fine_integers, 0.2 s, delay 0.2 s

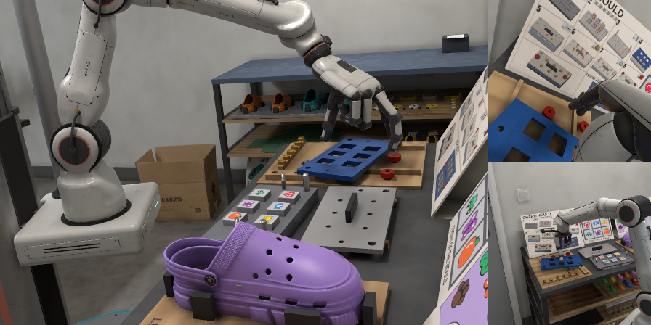R 702 -59 875, -1 1 -100, 81 -59 -2, 136, tips 21 -16 175, 34 149 177, 9 149 178, -14 57 93, -30 55 85. Base. Camera 481 -1199 1224, -3 95 -31, 99 0 -11
70233,-5886,87490,-27878,-14171,80,13630,2099,-1588,17499,3352,14869,17703,885,14900,17807,-1380,5714,9336,-3014,5515,8466,0,0,0

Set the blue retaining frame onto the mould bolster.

68224,-4366,87117,-27866,-14165,113,13630,2107,-1574,17504,3358,14864,17717,930,14909,17780,-1387,5707,9342,-2983,5510,8456,2,-22,0
